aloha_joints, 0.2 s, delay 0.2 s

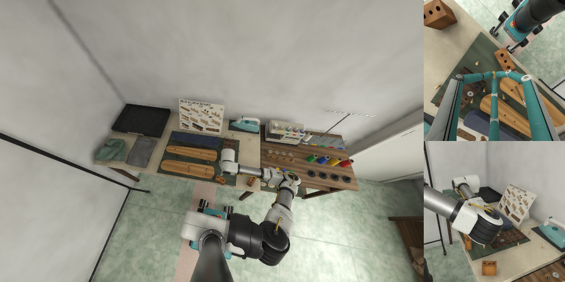R joints 58 29 -82 130 63 -100 -8, 380 0 950, 0 1 -100, -25 97 1, 4, tips 0 -9 199, 7 4 200, -7 4 200. Torso joints 484. Base. Camera 41 8 1992, 48 12 -87, 23 -97 0
[1.010, 0.506, -1.438, 2.264, 1.091, -1.750, -0.146, 0.02, 0.000, -0.009, 0.199, 0.007, 0.004, 0.200, -0.007, 0.004, 0.200, 0.484, 0.000, 0.000, 0.000]

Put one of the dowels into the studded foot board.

[1.208, 0.266, -1.473, 2.181, 1.277, -1.737, 0.057, 0.02, 0.000, 0.003, 0.194, -0.010, -0.005, 0.192, 0.010, -0.005, 0.192, 0.485, 0.000, 0.000, 0.000]
